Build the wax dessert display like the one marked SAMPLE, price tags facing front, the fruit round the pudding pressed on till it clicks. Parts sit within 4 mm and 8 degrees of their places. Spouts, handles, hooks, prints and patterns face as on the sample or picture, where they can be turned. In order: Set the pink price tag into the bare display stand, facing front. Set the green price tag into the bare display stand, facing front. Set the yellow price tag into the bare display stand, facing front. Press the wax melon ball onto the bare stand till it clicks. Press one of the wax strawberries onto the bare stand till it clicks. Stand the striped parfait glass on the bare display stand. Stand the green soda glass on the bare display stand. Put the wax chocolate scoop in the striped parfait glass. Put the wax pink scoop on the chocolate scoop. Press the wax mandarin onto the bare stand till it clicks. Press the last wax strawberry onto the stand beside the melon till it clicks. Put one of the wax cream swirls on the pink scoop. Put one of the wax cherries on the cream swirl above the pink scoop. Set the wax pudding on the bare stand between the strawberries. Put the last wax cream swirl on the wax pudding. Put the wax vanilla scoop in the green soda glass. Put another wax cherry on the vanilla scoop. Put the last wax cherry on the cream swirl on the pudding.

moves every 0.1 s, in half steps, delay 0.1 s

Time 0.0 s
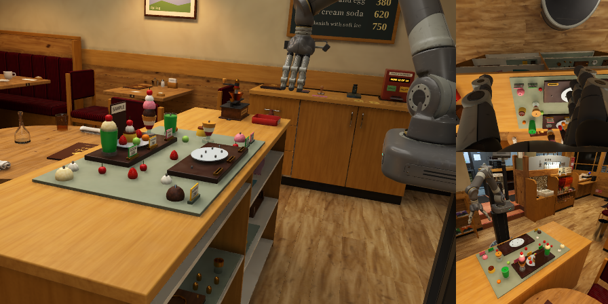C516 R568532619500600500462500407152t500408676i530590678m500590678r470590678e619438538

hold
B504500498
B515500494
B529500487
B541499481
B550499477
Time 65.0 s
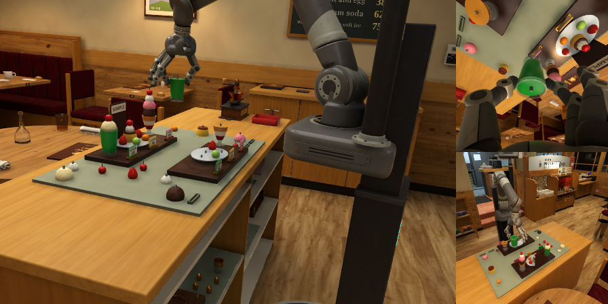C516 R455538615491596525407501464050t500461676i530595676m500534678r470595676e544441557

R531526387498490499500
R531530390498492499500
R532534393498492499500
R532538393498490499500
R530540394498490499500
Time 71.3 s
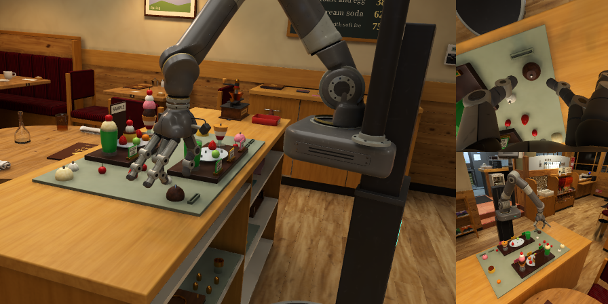C516 R471584492500600500440500420059t500458676i530624657m500540678r470625657e527443531

R500518500
R501532498502502501500
R501544498
R501542498
R500530500t500504500m500495500
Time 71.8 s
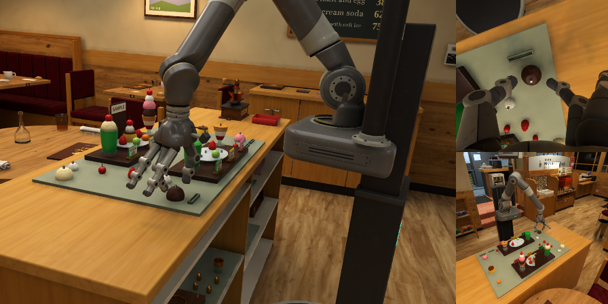C516 R471591492500600500440500420059t500458676i530624657m500540678r470625657e522446529

R500516500t500505500
R500506500t500505500m500495500
Rt500505500m500494500
Rt500505500m500494500
Rt500505500m500494500
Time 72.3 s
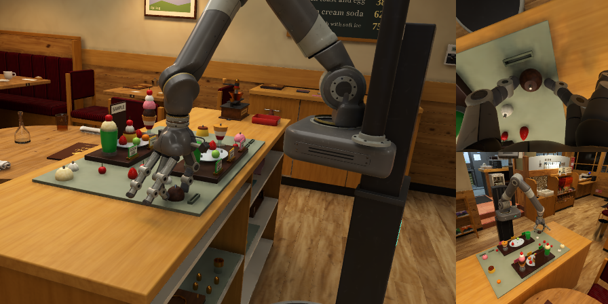C516 R471596492500600500439500420048t500463676i530624657m500534678r470625657e519448529

Rt500505500m500494500
Rt500502500m500496499
Rt500505498i500497503m500491497r500496504
Rt500509497i500493506m500486495r500493506
Rt500510497i500493506m500485495r500493506
R500498500t500511497i500492506r500492506
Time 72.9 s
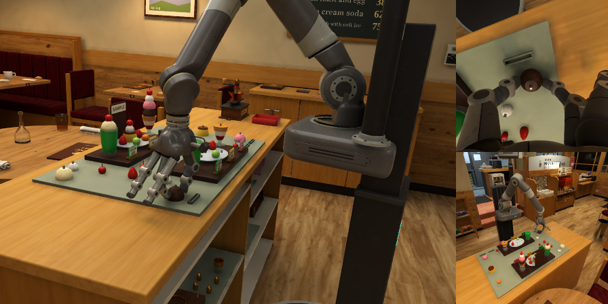C516 R471596492500600500439500420040t500466676i530622660m500529678r470622660e519448529

R499490502i500492506m500485496r500492506
R500476503i500492506r500492506
R502456511i500492505r500492505
R506438523i500492505r500492505
R509426546500502500500r500492505
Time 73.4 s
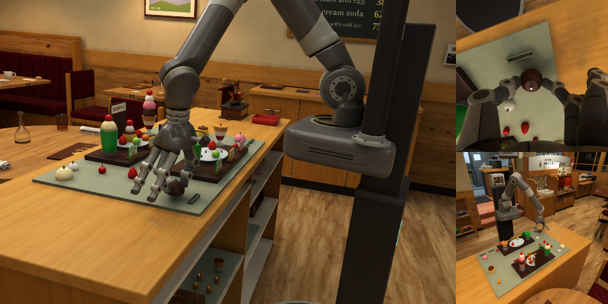C516 R471590493499600500440500420039t500467676i530610669m500529678r470610669e523445530

R513424568500504500500i500494504r500492505
R517430588
R519440599500504497500
R520450604500506497500i500500499r500499500
R520458607
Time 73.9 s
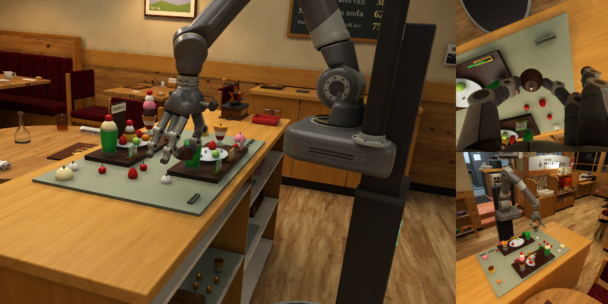C516 R475571513499600500437499422039t500467676i530601674m500529678r470600675e544434536

R521462610501504498500i500500499r500499500
R519466611501506498500i500496502r500497501
R519470611501506498500i500494503
R519474611501506498500r500497501
R521478613
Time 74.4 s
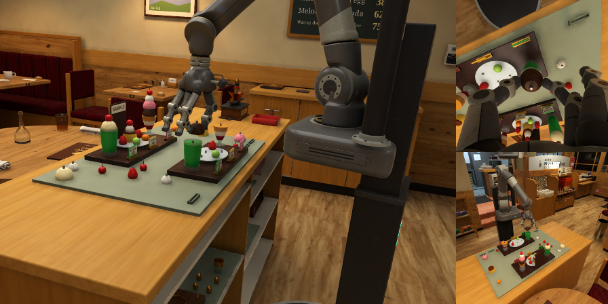C516 R481560543499600500434499425039t500467676i530598675m500529678r470596676e558430538

R521482613502504501500
R521484615502506501500
R523488614501506498500
R520492614501504498500
R520498614501504498500
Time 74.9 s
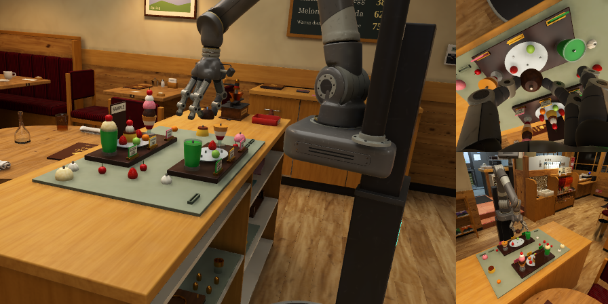C516 R487555575499600500431499428039t500467676i530596676m500529678r470595676e562430543

R523502614503506500500e500516552
R522508611502506501500
R519518599502504501500
R514526581
R509530550501502498500
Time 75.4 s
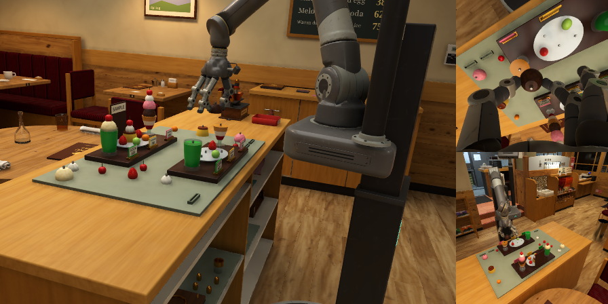C516 R492557606499600500428499431039t500467676i530596676m500529678r470595676e561435558

R506530526
R502518511
R499506502502500501500
hold
hold
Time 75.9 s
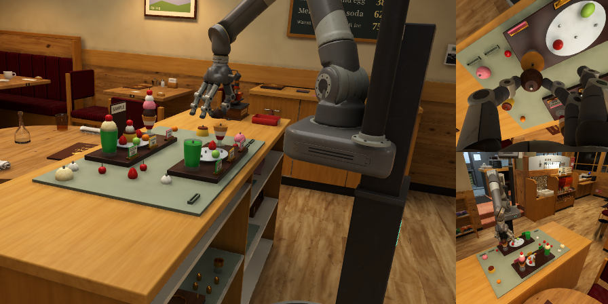C516 R494563614500600500427500432039t500467676i530596676m500529678r470595676e559438565

hold
hold
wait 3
R510500490
R518504481
R521506478502500501500
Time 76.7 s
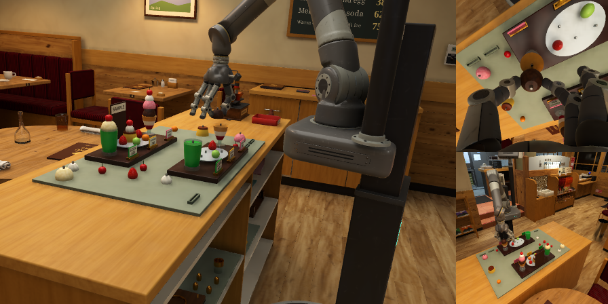C516 R495563613500600500427500432039t500467676i530596676m500529678r470595676e560438564

R517510480
R511512488
R505512496
R501516498
R500518500
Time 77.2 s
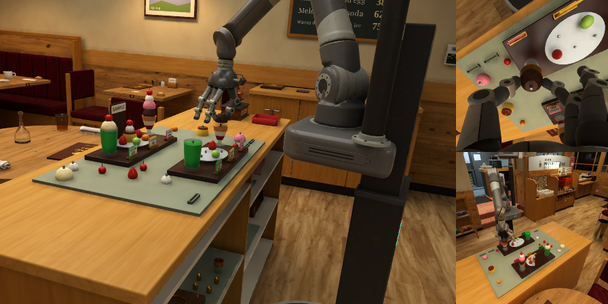C516 R498566609499600501427500432039t500467676i530596676m500529678r470595676e561436561

R500516500
R500512500
hold
hold
hold
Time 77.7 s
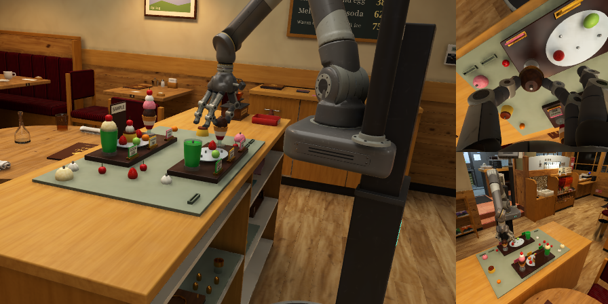C516 R498570609499600501427500432039t500467676i530596676m500529678r470595676e560437563

Rt500505499m500492498
Rt500499500m500499500
Rt500498500m500501500
R500498500t500497500m500503500
R500490500t500497500m500504500
R502476501t500493500i500508496m500509500r500509496
R506458512t500495500i500517491m500507500r500517491
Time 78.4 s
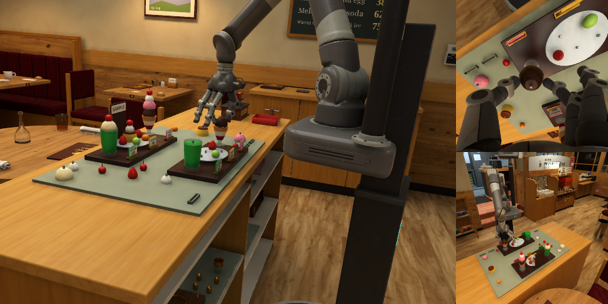C516 R498568609499600501427500432047t500463676i530596676m500533678r470595676e560437563

R512446528t500496500i500522486r500517490
R525450554i500518487r500516489
R536462577r500514489
R542484593i500507494r500511492
R546506601i500504496
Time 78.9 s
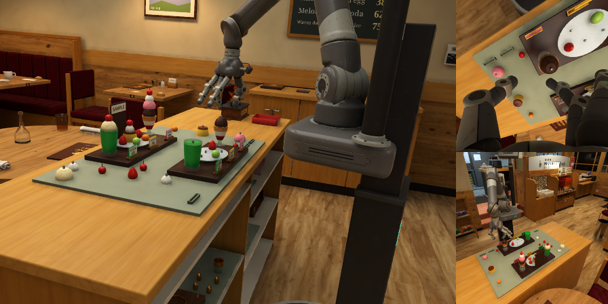C516 R505556623499600501427500432057t500459676i530621660m500539678r470620661e565435561

R543526602i500503497r500503498
R543542596r500501499
R539560586501502498500
R534574573
R523582551r500503498
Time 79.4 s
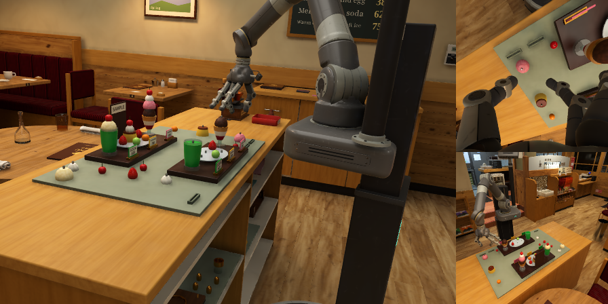C516 R517567649500600500426500432057t500459676i530624657m500539678r470623659e566445578

R514578529
R505560511r500502498
R500542500
R498522496
R498508499
